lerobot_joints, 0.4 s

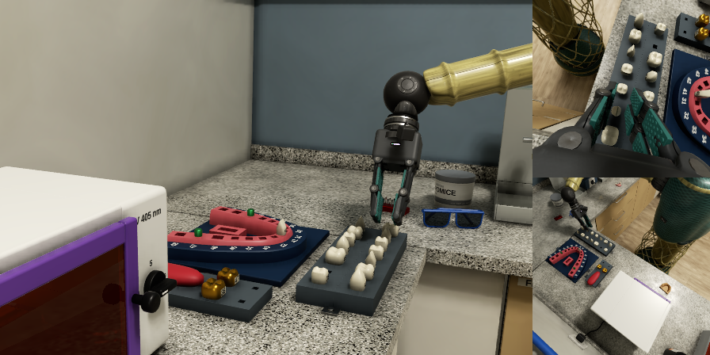R joints 118 63 52 108 -50 -67 -83, 648 -300 90, -19 48 -86, 93 37 0, 25. Torso joints 668. Base. Camera 117 578 380, 67 -71 -23, -72 -69 2
{"j1.pos": 117.7, "j2.pos": 63.4, "j3.pos": 52.0, "j4.pos": 107.8, "j5.pos": -50.4, "j6.pos": -67.5, "j7.pos": -83.2, "grip.pos": 22, "t1.pos": 667.5, "forward.pos": 0.0, "left.pos": 0.0, "turn_left.pos": 0.0}

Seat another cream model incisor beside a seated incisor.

{"j1.pos": 116.1, "j2.pos": 63.0, "j3.pos": 51.1, "j4.pos": 107.4, "j5.pos": -50.9, "j6.pos": -65.6, "j7.pos": -84.3, "grip.pos": 22, "t1.pos": 667.5, "forward.pos": 0.1, "left.pos": 0.0, "turn_left.pos": 0.0}
